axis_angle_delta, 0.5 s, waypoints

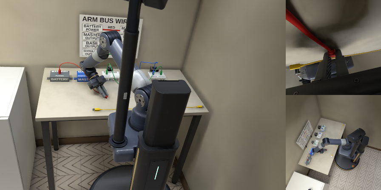R 390 167 17, -64 -50 -58, 62 -79 -1, 12. Base. Camera -865 347 911, 78 -27 -56, -22 -96 15

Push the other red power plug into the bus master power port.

position: 8.8 6.3 13.5; rotation: 0.63 -0.61 0.48 33.2; gripper: 0.0
